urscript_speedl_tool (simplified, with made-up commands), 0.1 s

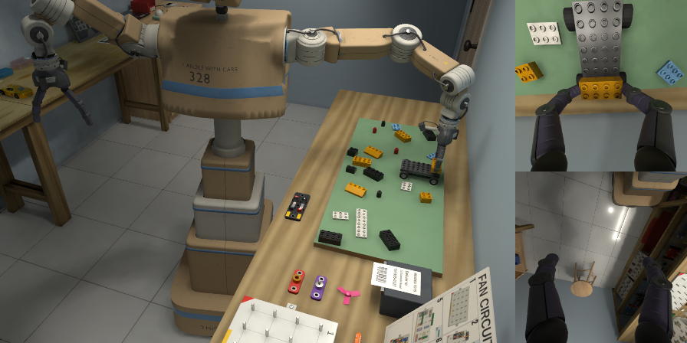R -524 544 1038, 0 100 0, 99 0 -12, 126, tips 0 -74 146, 0 74 147. L 610 810 1228, -1 100 0, 36 0 93, 56, tips 0 37 146, 0 -36 146. Base. Camera 892, 0 57 82, 100 0 0

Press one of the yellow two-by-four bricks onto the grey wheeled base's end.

right: speedl(in_tool([0.000, 0.000, 0.000, 0.00, 0.00, 0.00]), a=5)
right: rq_move(0)
right: set_thumb([0.000, 0.000, 0.000])
right: set_index([0.000, 0.000, 0.000])
left: speedl(in_tool([0.001, 0.004, 0.009, 0.00, 0.00, 0.00]), a=5)
left: rq_move(171)
left: set_thumb([0.000, 0.000, 0.000])
left: set_index([0.000, 0.000, 0.000])
set_base([0.000, 0.000, 0.00])
